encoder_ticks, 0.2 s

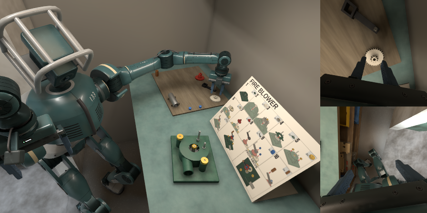R joints 151 52 -100 110 -39 112 -94, 277 -221 303, -1 0 -100, -35 -94 0, 110. L joints 105 68 -100 49 92 -96 -96, 454 628 61, 0 -1 -100, 97 23 0, 39. Torso joints 251. Base. Camera 670 -288 733, -41 62 -67, 83 55 1
3768,2643,911,3302,1599,3325,975,110,3237,2825,913,2605,3095,953,951,39,251,0,0,2048

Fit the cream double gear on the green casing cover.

3768,2642,911,3302,1599,3325,975,110,3210,2825,915,2611,3103,977,952,39,250,0,0,2048
